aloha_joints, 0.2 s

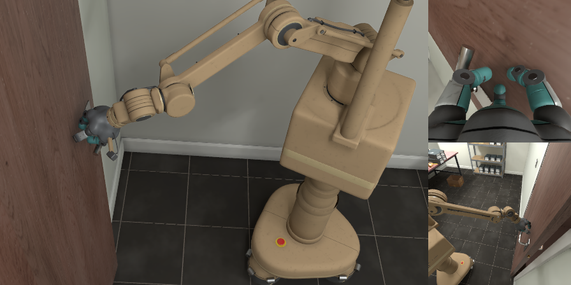R joints -50 62 119 -30 51 42, 648 596 1143, 70 23 -67, 64 21 74, 30, tips 0 -26 119, 22 13 120, -22 13 120. Torso joints 290. Camera -27 1344 2272, 23 -61 -76, -90 -43 7
[-0.864, 1.089, 2.080, -0.516, 0.884, 0.733, 0.23, 0.000, -0.026, 0.119, 0.022, 0.013, 0.120, -0.022, 0.013, 0.120, 0.290]

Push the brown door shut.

[-0.838, 1.147, 2.015, -0.463, 0.851, 0.651, 0.24, 0.000, -0.026, 0.120, 0.022, 0.013, 0.120, -0.022, 0.013, 0.120, 0.290]
